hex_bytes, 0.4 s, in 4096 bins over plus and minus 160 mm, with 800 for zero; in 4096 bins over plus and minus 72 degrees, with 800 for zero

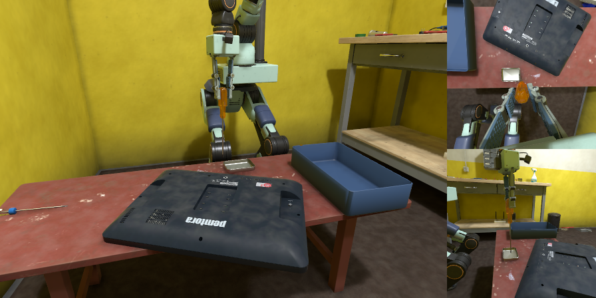R -3 152 946, 0 100 -7, -88 -4 -48, 32. Camera 443, 0 36 93, 100 1 0

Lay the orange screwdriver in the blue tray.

8257155D77D8887845FFF
